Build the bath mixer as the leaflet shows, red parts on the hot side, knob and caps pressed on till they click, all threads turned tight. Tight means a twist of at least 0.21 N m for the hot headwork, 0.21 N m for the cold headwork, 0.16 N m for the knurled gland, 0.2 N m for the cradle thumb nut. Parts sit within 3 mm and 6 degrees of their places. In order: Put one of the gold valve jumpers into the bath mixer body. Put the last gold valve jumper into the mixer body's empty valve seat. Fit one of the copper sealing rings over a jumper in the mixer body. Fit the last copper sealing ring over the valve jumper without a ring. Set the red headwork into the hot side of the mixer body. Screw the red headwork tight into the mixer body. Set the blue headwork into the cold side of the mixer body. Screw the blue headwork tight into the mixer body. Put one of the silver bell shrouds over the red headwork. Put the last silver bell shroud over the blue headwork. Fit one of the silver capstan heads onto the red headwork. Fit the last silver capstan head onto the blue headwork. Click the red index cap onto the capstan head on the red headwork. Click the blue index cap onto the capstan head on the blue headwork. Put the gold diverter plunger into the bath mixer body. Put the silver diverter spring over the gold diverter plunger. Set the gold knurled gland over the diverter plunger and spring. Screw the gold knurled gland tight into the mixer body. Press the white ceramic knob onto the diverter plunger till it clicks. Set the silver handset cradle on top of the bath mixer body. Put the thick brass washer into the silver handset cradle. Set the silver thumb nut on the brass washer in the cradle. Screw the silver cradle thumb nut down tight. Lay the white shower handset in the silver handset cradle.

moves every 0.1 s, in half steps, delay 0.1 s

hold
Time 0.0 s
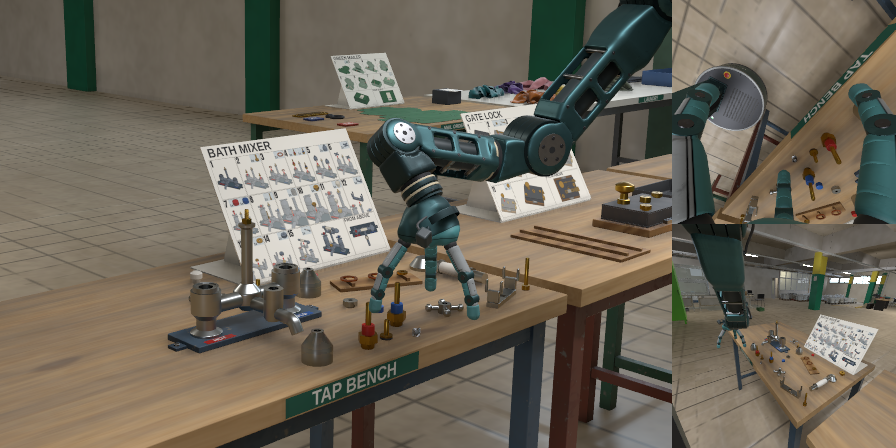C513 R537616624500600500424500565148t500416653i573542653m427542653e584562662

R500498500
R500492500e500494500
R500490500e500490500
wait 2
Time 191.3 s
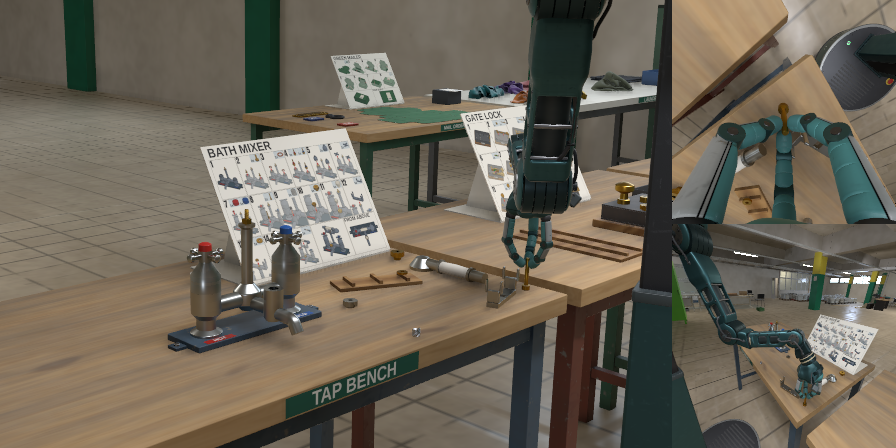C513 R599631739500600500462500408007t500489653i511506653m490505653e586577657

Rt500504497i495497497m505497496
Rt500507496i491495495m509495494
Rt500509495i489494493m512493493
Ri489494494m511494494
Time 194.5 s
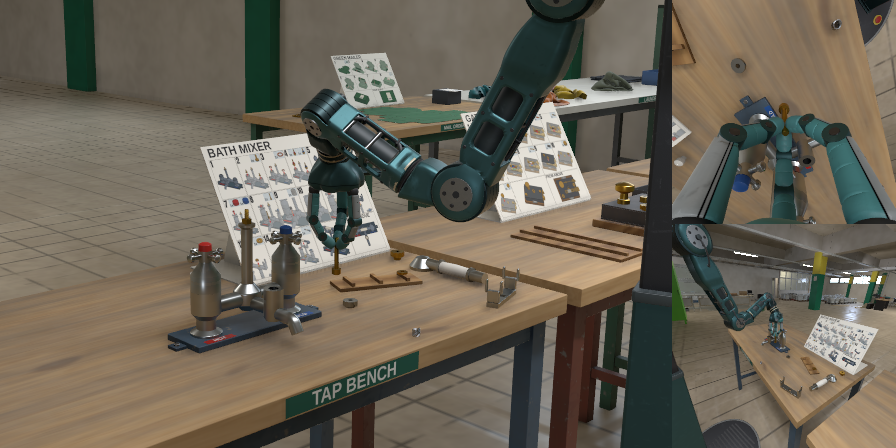C513 R500608682501600500474500404003t500491652i510506652m492505652e552576641

R407494440499496503500
R410496438501494502500
R426500446501494502500
R444504456
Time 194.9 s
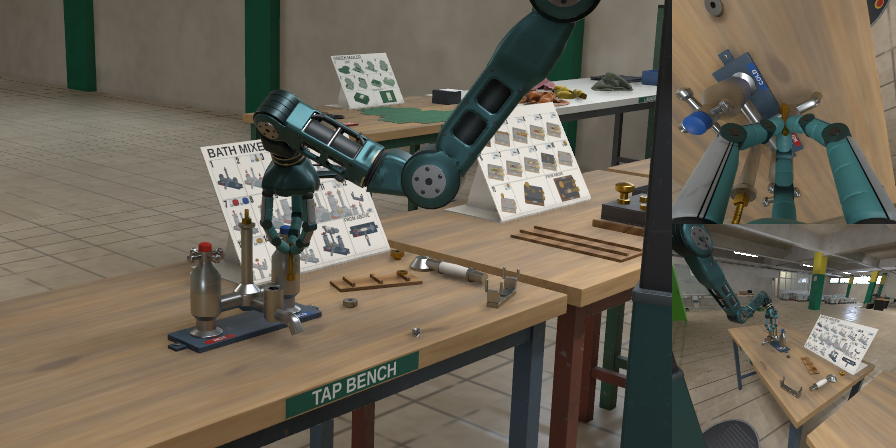C513 R481607669500600500477500403003t500491652i510506652m492505652e540570637

R471502476500498500500
R491500493500498500500
hold
hold
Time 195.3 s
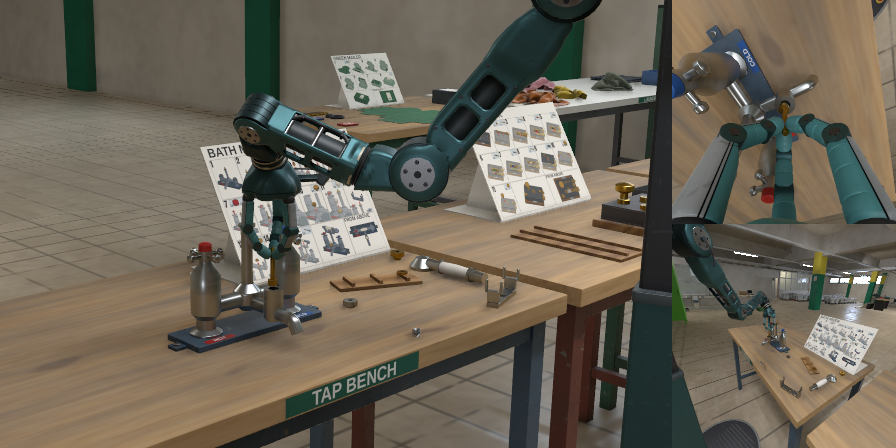C513 R476608665500600500479501402003t500491652i510506652m492505652e534567635

hold
R500500500498500501500
R498502501496500499500
R501506502
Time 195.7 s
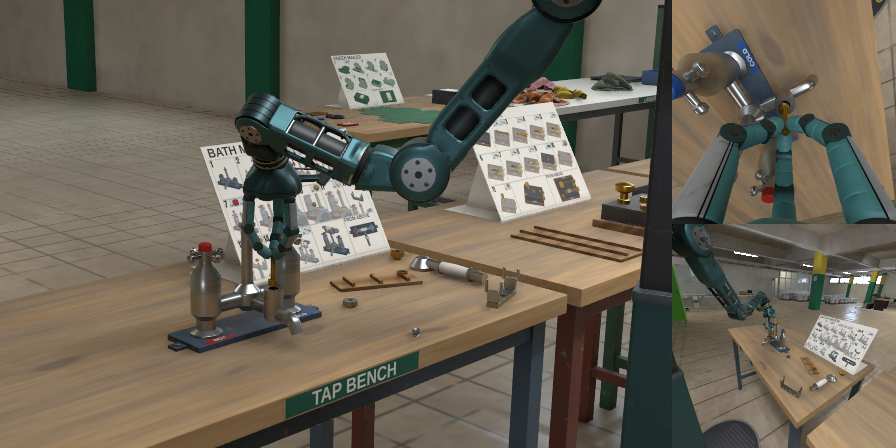C513 R476608665500600499479499402003t500491652i510506652m492505652e535567635

R501508502
R502510499
R499508498
R499506498
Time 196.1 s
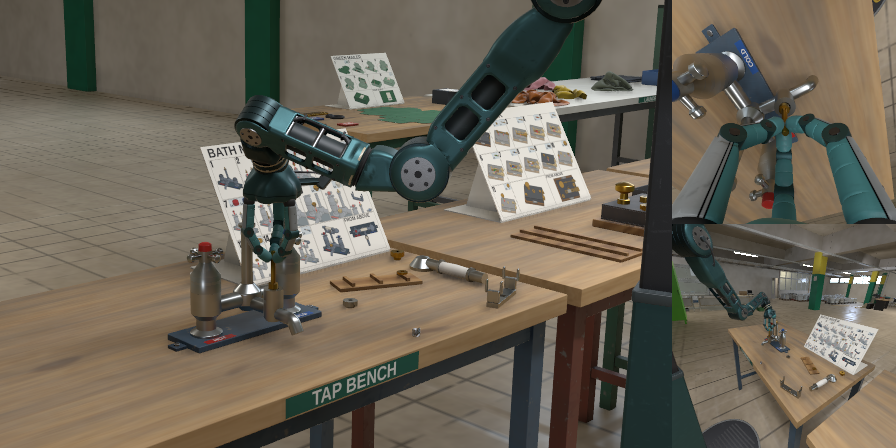C513 R476610665501600498478498402003t500491652i510506652m492505652e535567636

hold
hold
hold
R501512502
R500526500
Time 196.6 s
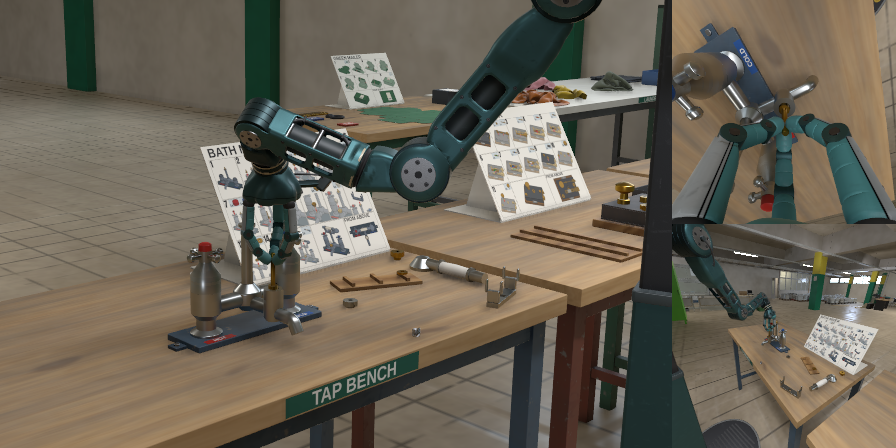C513 R476610665500600498479498402003t500491652i510506652m492505652e535567636

R500534500
R500532500
R502520499
R502508499
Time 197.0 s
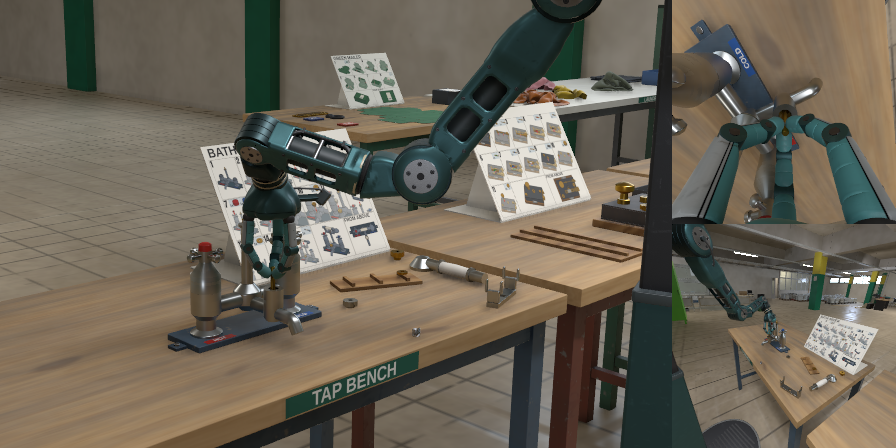C513 R476617665501600498479498402003t500491652i510506652m492505652e536568636

R500500500
hold
Rt500506497i492495495m508496495
Rt500502499i497498498m503499498
Rt500499500i501500500m499500500
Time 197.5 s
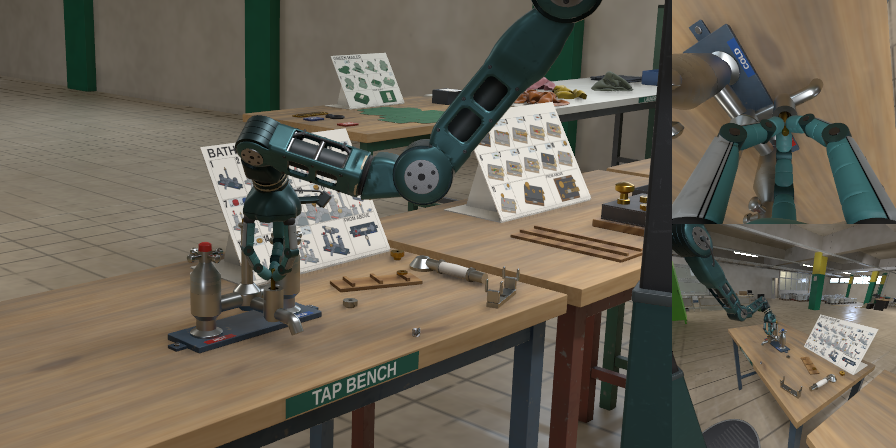C513 R476617665500600498479498402003t500491652i510506652m492505652e536568635

Rt500499500i501501500m499501500
Rt500498500i502501500m498501500
Rt500498500i502501500m498501500
Rt500493500i505503500m495503500
Rt500490500i507504500m492505500
Ri505503500
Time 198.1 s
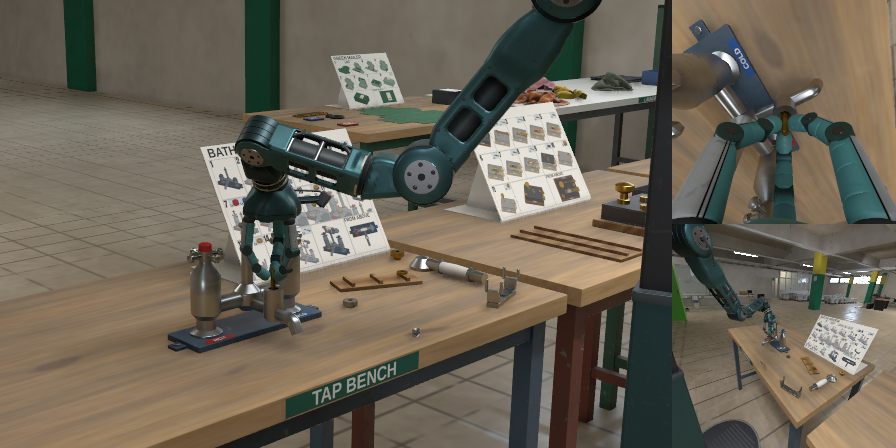C513 R476617665500600498479498402011t500487652i513507652m489506652e536568635

hold
hold
hold
hold
Ri501500500
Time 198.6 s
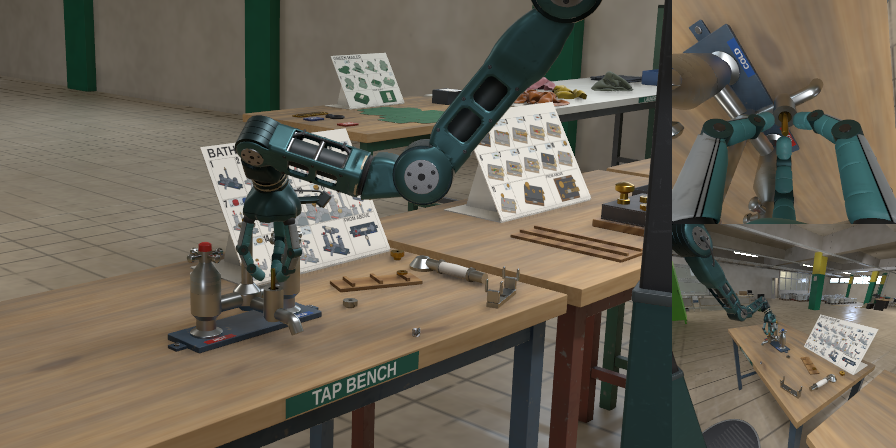C513 R476617665500600498479498402026t500479652i518510652m482511652e536568635

R500496500
R500478500
R504458499
R523458494
R549472487500502500500
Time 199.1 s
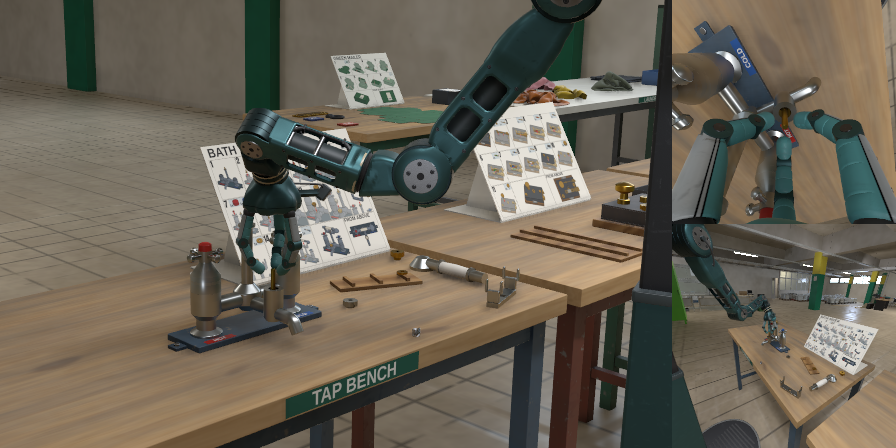C513 R476613665500600498478499402026t500479652i518511652m482511652e535568636

R574500489500504500500
R590524498
R596544509499504498500
R594552514
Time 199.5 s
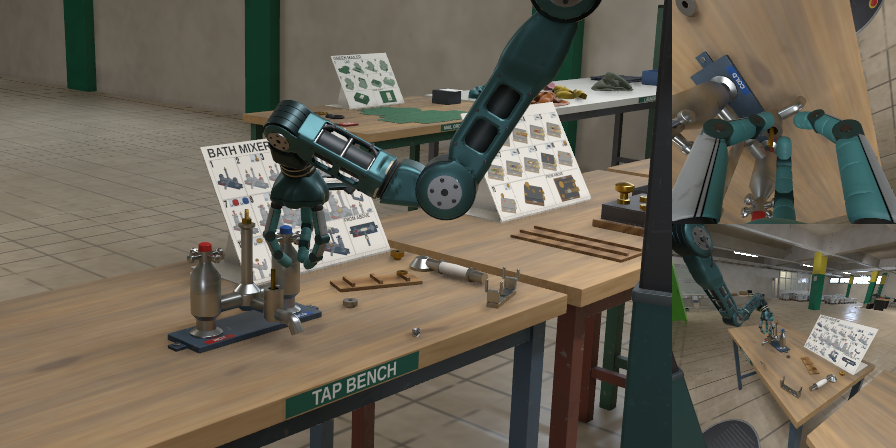C513 R490612663500600499477499403026t500479652i518511652m482511652e547575634

R592556514500502500500
R591554512502502499500
R594550509502504499500
R596548509
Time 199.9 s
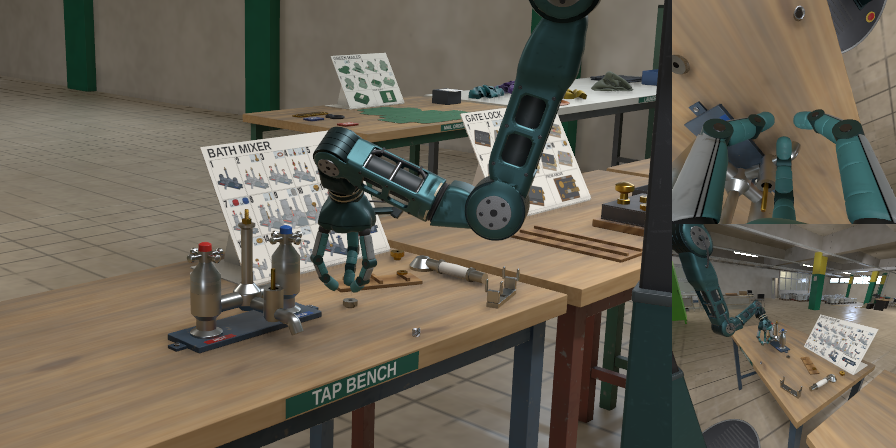C513 R509623666500600499475499403026t500479652i518511652m482511652e566581631

R598548508502504499500
R593548510
R578542511
R560534509502502499500
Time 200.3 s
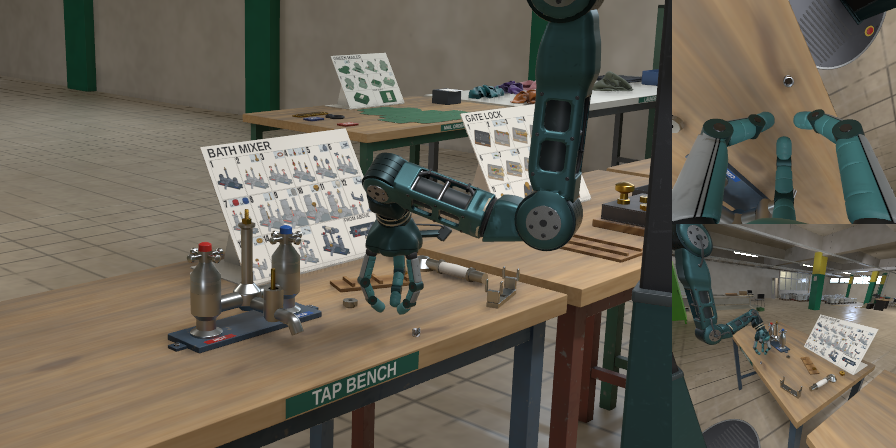C513 R530633668500600499472499404026t500479652i519511652m482511652e584583625

R533520503
R511508500
R500500500500500500500
R498500501
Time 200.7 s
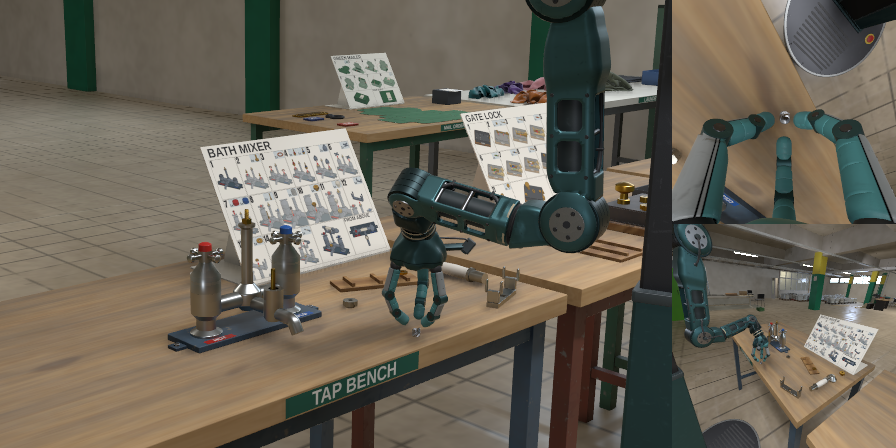C513 R538638669500600500472500404026t500479652i519511652m482511652e591583622

hold
hold
R502508499
R503518497
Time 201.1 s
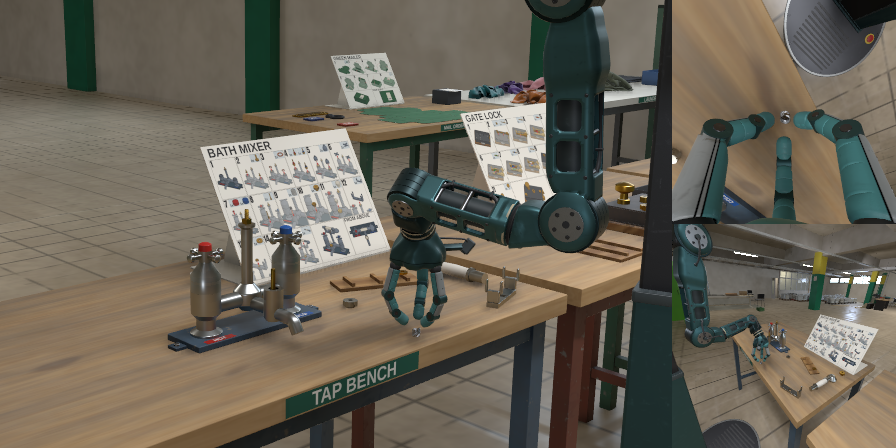C513 R538638669500600500472500404026t500479652i519511652m482511652e591583622

R503524497
R501522497
R500514500
hold
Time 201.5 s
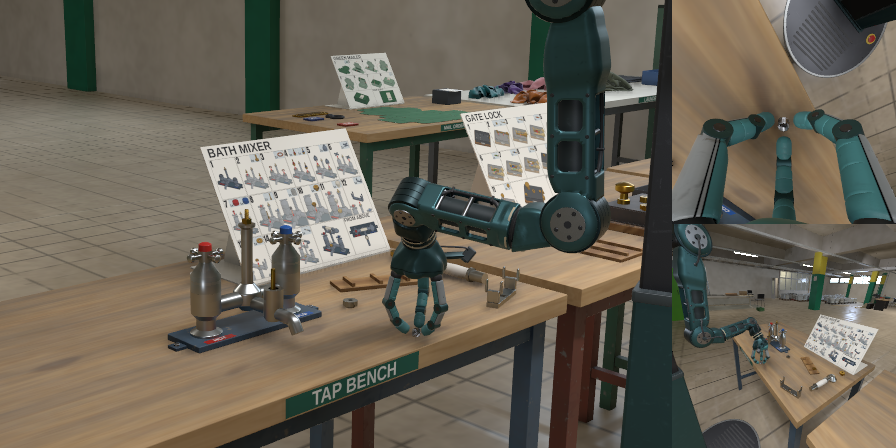C513 R538642669500600500472500404026t500479652i519511652m482511652e591583621

hold
hold
Rt500504500i496498500m504498500
hold
Rt500504500
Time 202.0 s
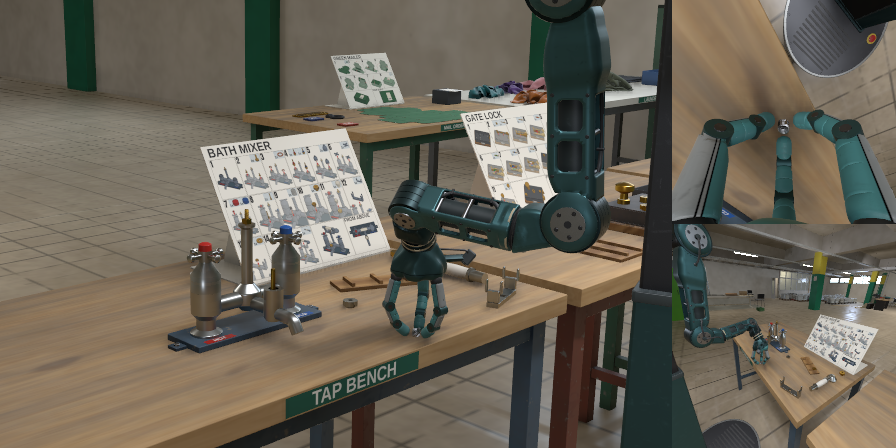C513 R538643669500600500472500404023t500480652i517510652m483510652e591583621

Rt500504500i496498500m504498500
Rt500504500i496498500m504498500
Rt500504500i496498500m504498500
Rt500504500i496498500m504498500
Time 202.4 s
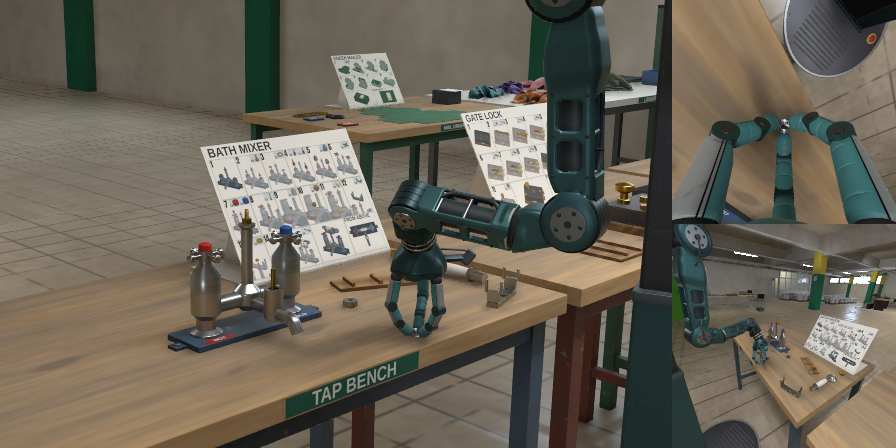C513 R538643669500600500472500404014t500485652i513508652m487507652e591583621

Rt500501499i498499499m502499499
Rt500504497i494497496m506496496
Rt500507496i490494494m510494494
Ri491495495
Rm508495495
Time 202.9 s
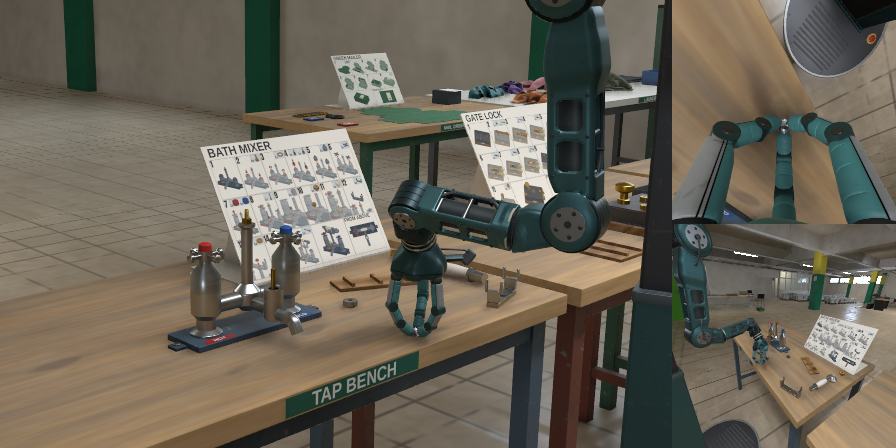C513 R538643669500600500472500404011t500486652i512507652m489507652e591583621

hold
hold
R497478499
R491454499
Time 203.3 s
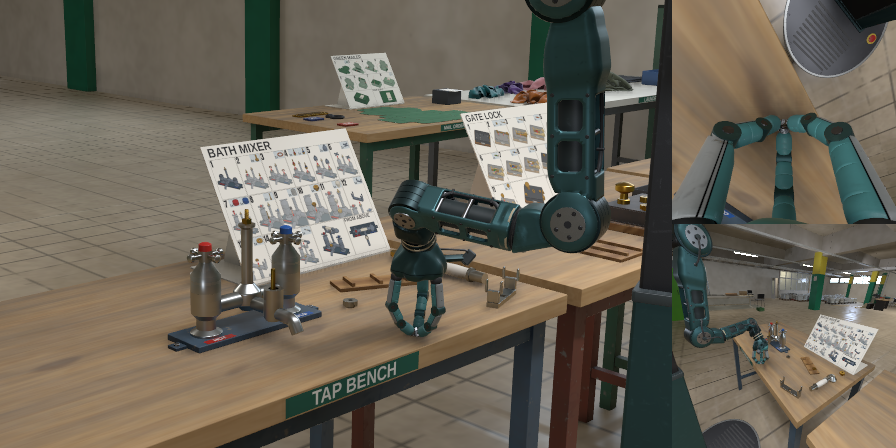C513 R538643669500600500472500404010t500487652i512507652m489506652e591583621

R470434498
R448426497500498500500
R430430495500496500500
R420438496499496498500
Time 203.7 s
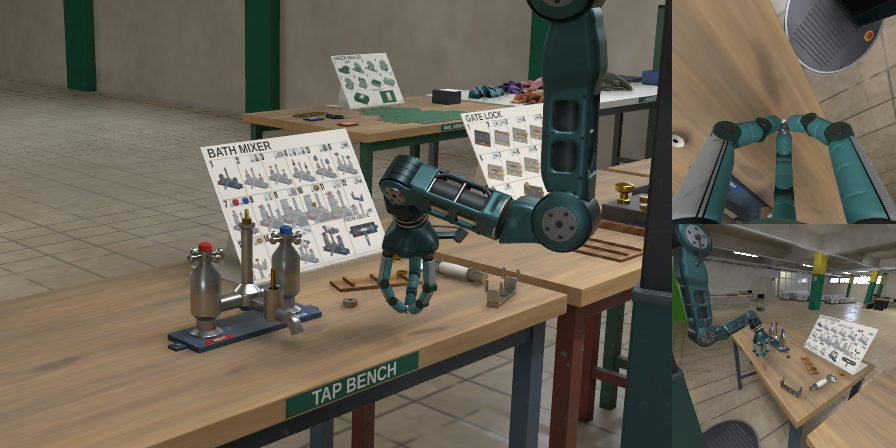C513 R532630668500600500472500404010t500487652i512507652m489506651e587583624

R412446497499496498500
R409452494
R407460495
R405464495497500499500
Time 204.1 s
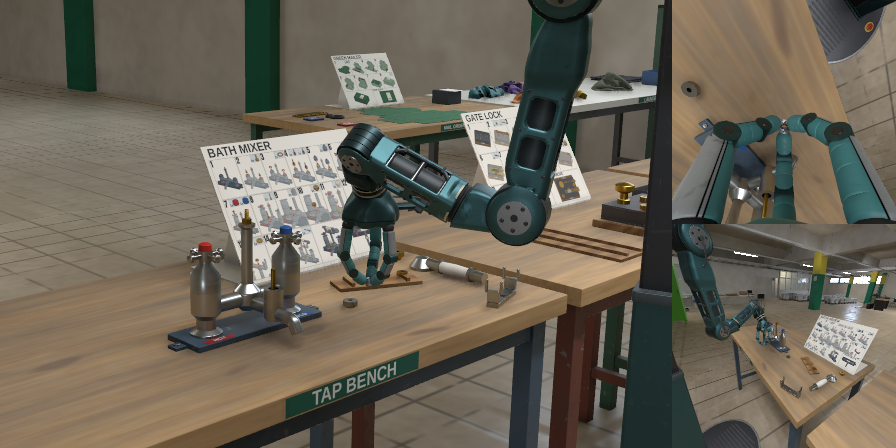C513 R515619667500600500475501403010t500487652i512507652m489506651e569582630

R402470494
R401474495500502500500
R401478495
R403484496501504502500
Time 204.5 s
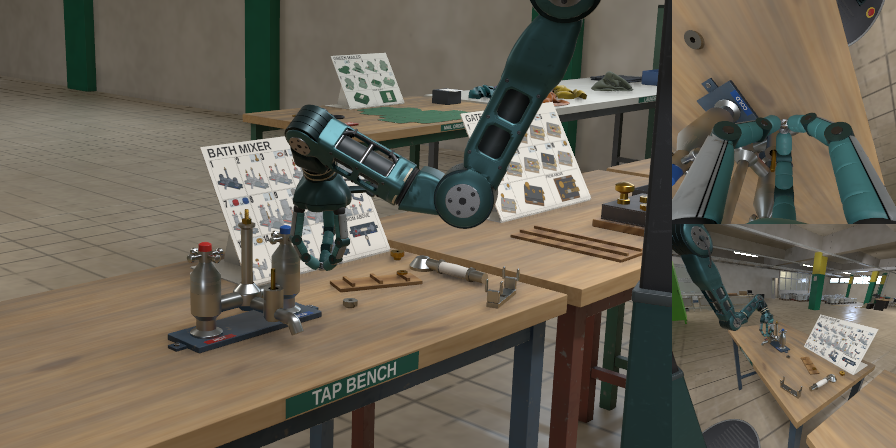C513 R494612666502600500474500403010t500487652i512507652m489506651e549576634

R420492496
R442500497499502504500
R470502498
R491500499
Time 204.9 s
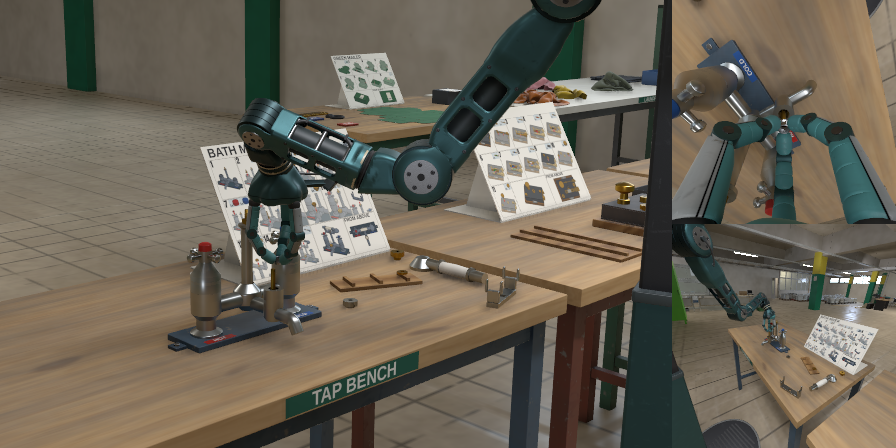C513 R477610665501600500472500404010t500487652i512507652m489506651e535568635

hold
hold
hold
hold
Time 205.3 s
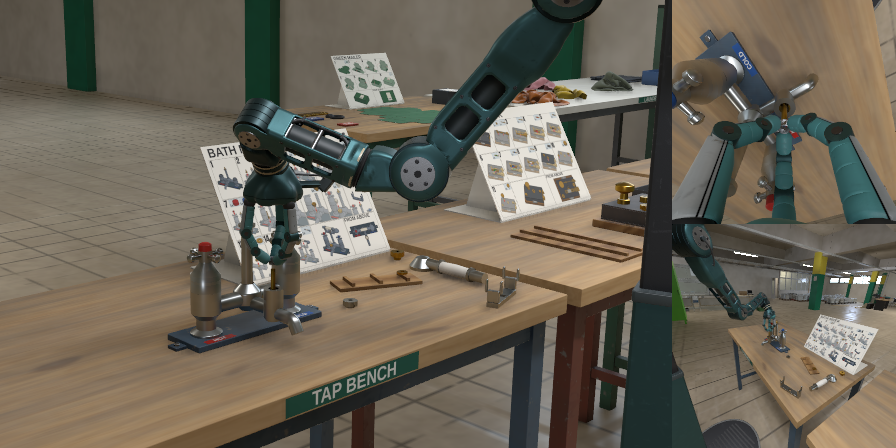C513 R476610665500600500472500404010t500487652i512507652m489506651e534567635

R500502500
R500504500
R500506500
R500508500502500499500
R500510500
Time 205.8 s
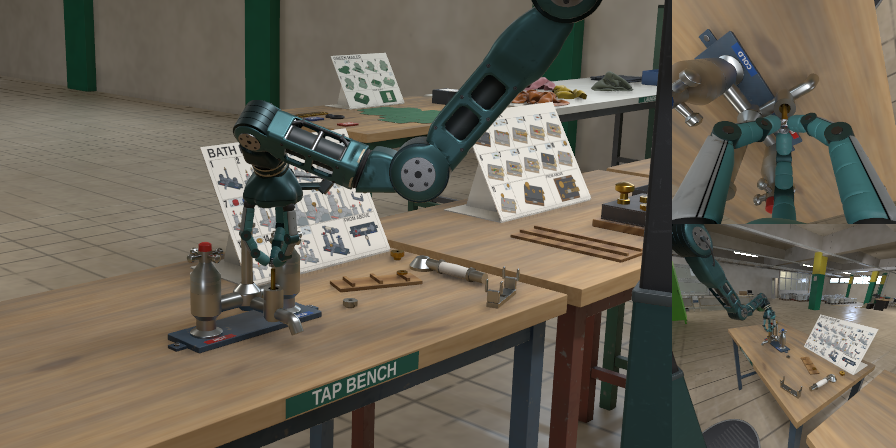C513 R476611665500600500472500404010t500487652i512507652m489506651e534567635

R500510500
hold
Ri492494495m507495496
hold
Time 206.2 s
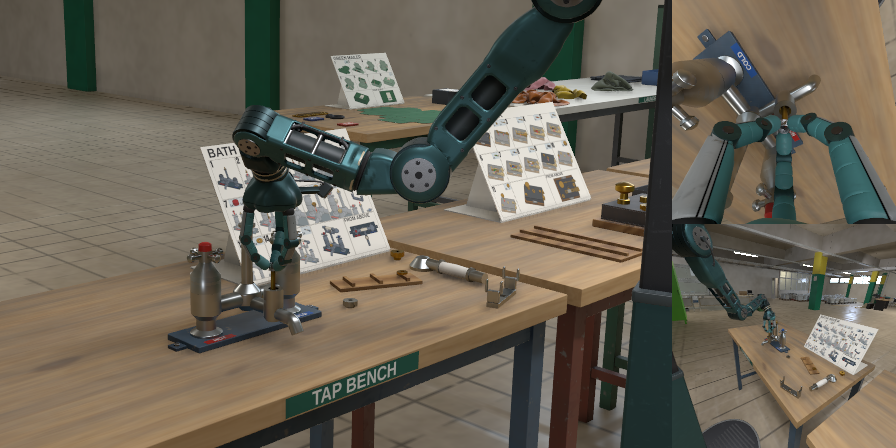C513 R476613665500600501472501404010t500487652i512507652m489506651e535567635

hold
R500510500
R500522500
R500528500
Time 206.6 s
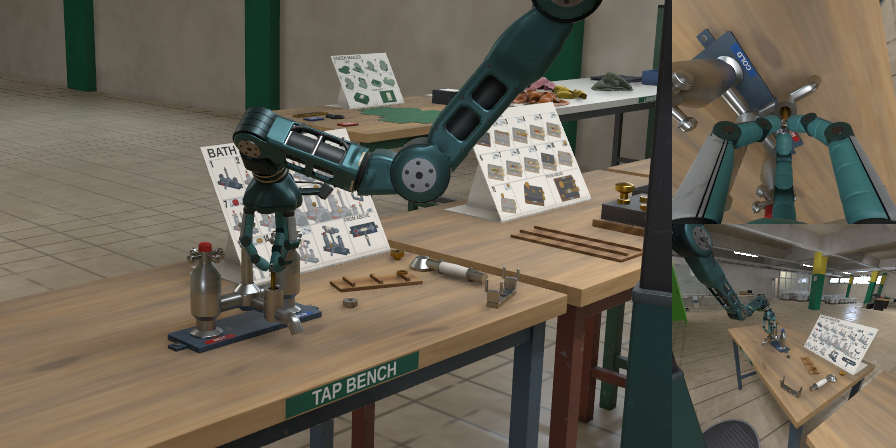C513 R476614665500600501472501404010t500487652i511507651m489507652e535567635

R500528500i492494496
R500528500i492494496
R500524500i492494496
R500514500i492494495
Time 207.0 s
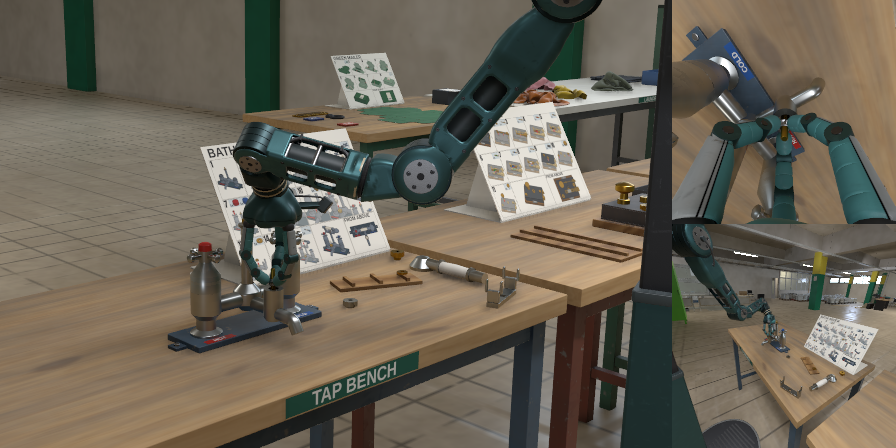C513 R476620665500600501472501404010t500487652i511507652m489507651e535568635

Ri492494495
R500504500i492494495m507495497
R500504500i492494495m507495497
Rt500505498i494495497m505496498
Rt500502499i498498499m502499499
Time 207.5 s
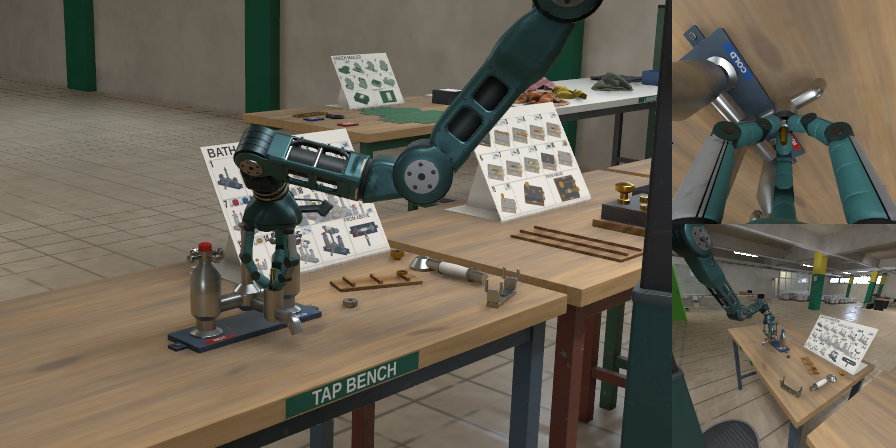C513 R476621665500600501472501404010t500487652i512507652m489506652e536568635

Rt500499500i501500500m500500499
Rt500498500m499501500
Rt500498500i501501500m498501500
Rt500497500i502501500m498501500
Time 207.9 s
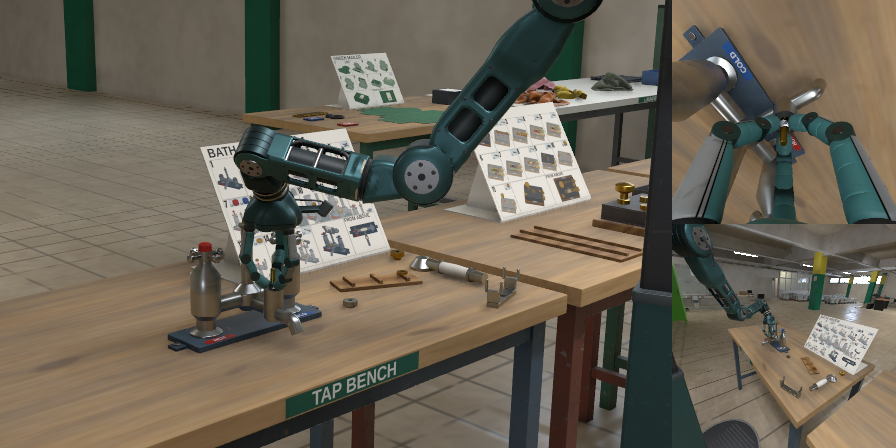C513 R476621665500600501472501404013t500485652i513508652m488507652e536568635

Rt500494500i505503500m495503500
Rt500493500i508505500m494504500
Ri509505501
Rt500497501i508504501m496502501
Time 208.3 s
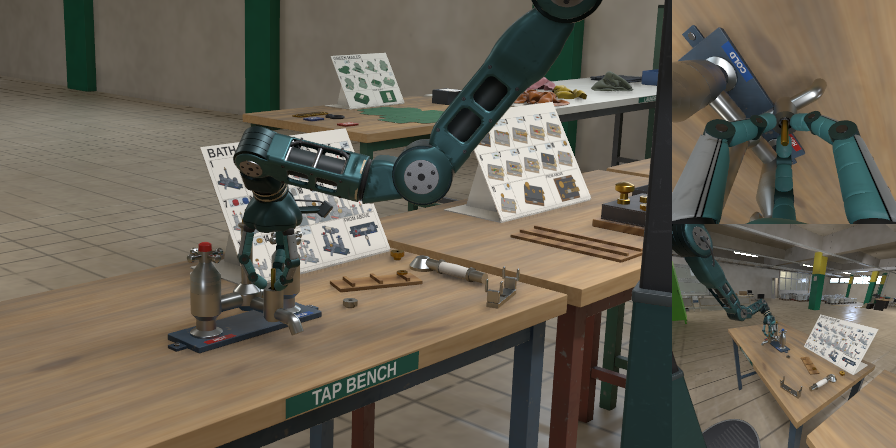C513 R476621665500600501472501404022t500480652i516509652m484509652e536568635

Ri503502501
Ri499500500
R500494500
R500472500i498499500
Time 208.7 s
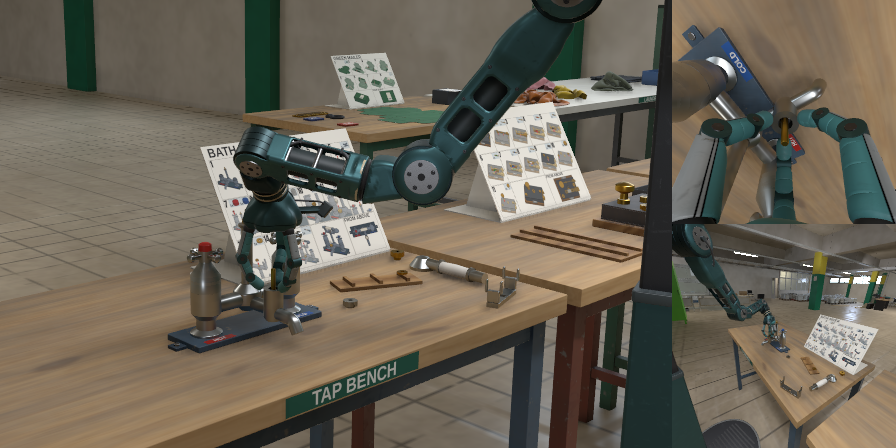C513 R476621665500600501472501404031t500477653i522513653m480511652e536568635

R503450501
R512442509
R526450520499500498500
R550462540
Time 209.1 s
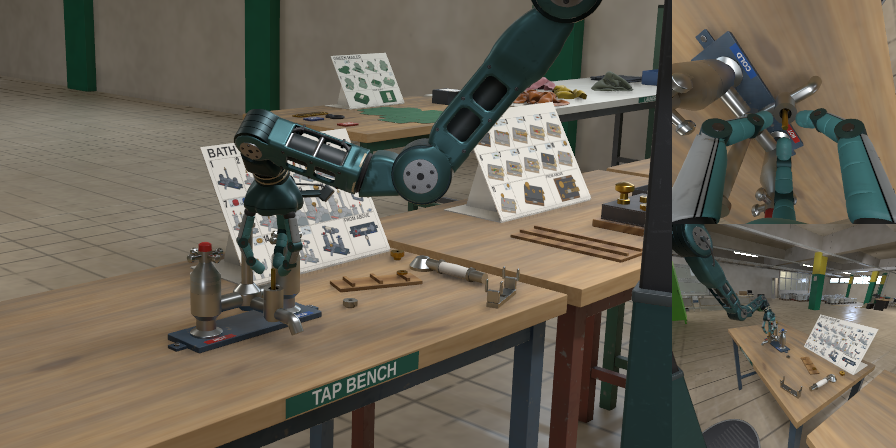C513 R477613666500600501472501404030t500477653i521512653m480511653e536568635

R571470558497498497500
R582482571497500497500
R582490577
R578500583499502498500
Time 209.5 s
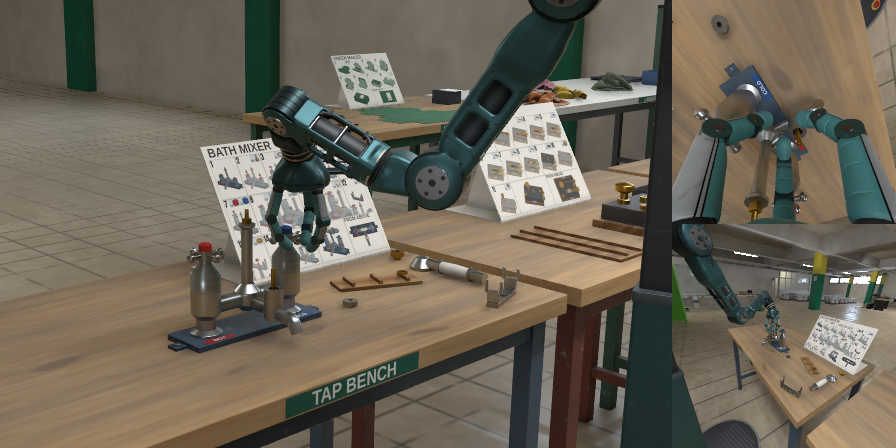C513 R490606677501600499472499404030t500477653i521512653m480511653e543572640

R573506587499502498500
R565514589499502498500
R560520591498502501500
R555526595
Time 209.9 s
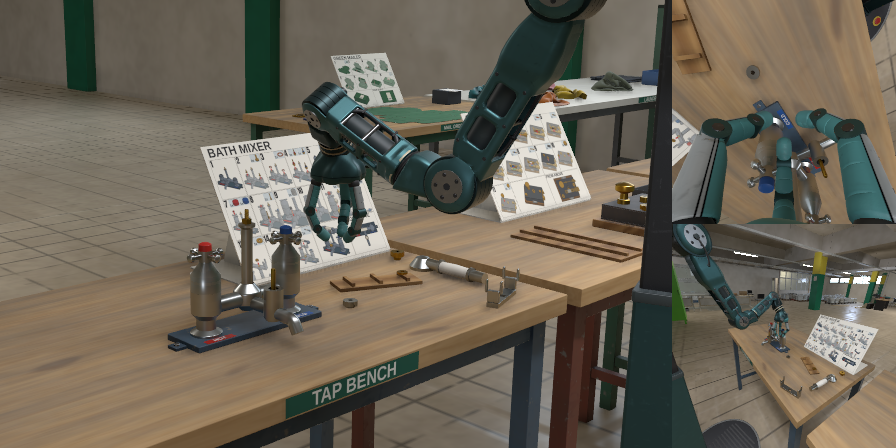C513 R505607695502600498471498404030t500477653i521512653m480511653e551574646

R549530597
R542538595501498502500
R538544595
R534548596501496502500
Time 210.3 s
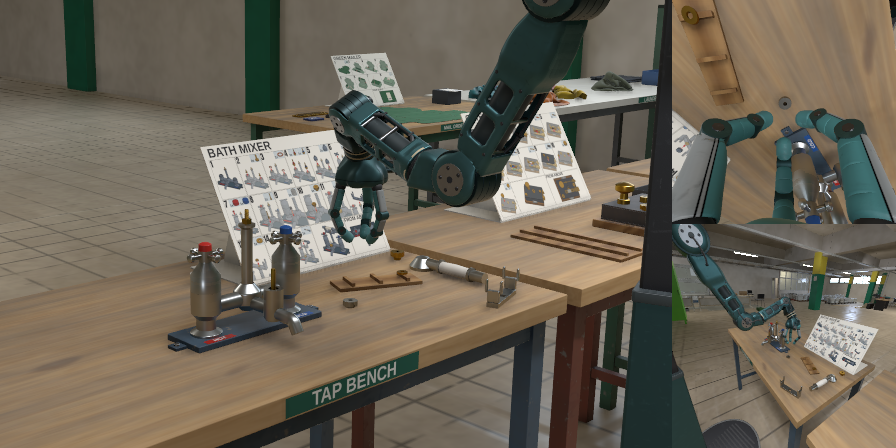C513 R516614715501600496471496404030t500477653i521512653m480511653e555573655

R531550595503496501500
R531552593504496501500
R534552590506496500500
R535544577507496502500
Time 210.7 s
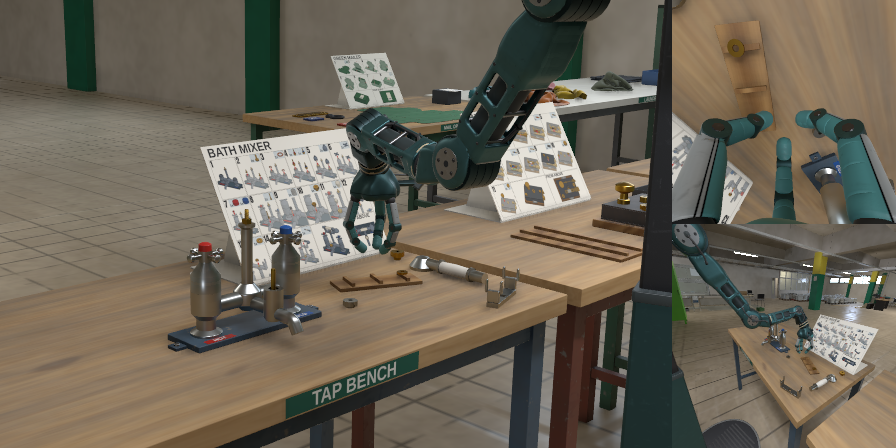C513 R523624735501600496474496404030t500477653i521512653m480511653e556568666

R531534557507498502500
R518518532
hold
hold
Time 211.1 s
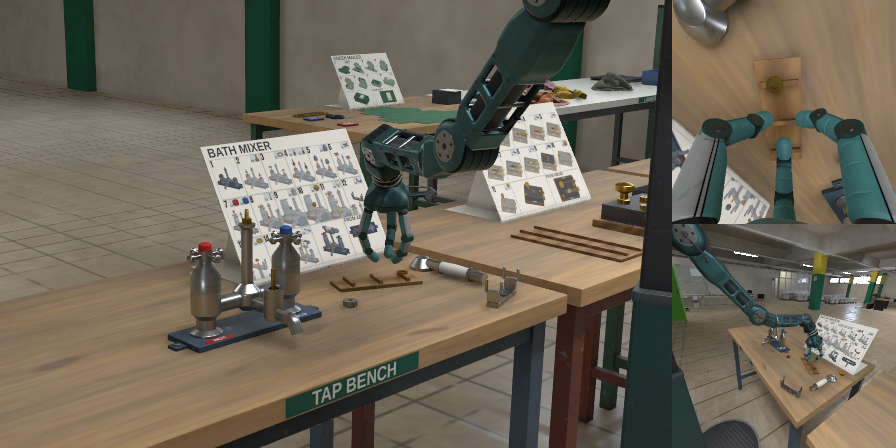C513 R529632747500600499475499403030t500477653i521512653m480511653e557563674

hold
hold
hold
B503500496
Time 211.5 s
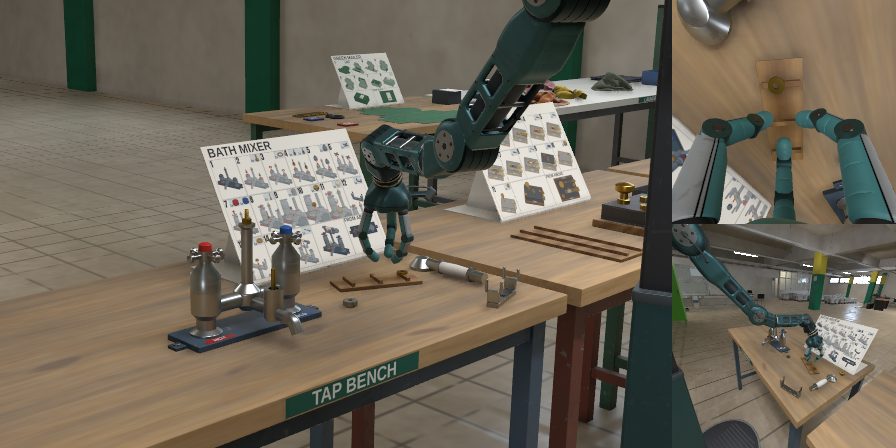C513 R529632747500600500475500403030t500477653i521512653m480511653e557563673

B513500486
B528499473
R498504505 B542499464
B553499457
